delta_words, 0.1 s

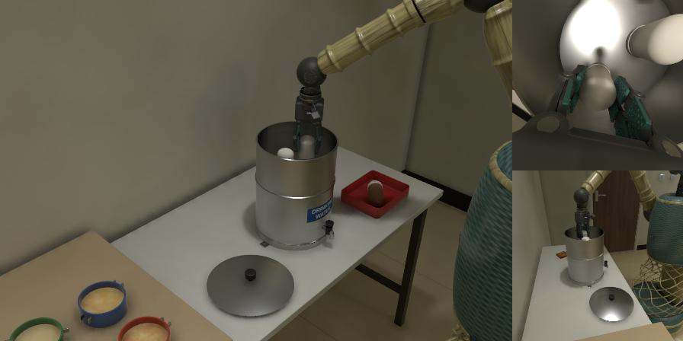R 160 809 1475, 0 100 -1, -99 0 15, 46. Camera 1093, 0 52 85, 100 -1 0

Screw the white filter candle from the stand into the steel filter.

R up 3 near 1 tipaway 1 cw 26 tipright 1 close 10
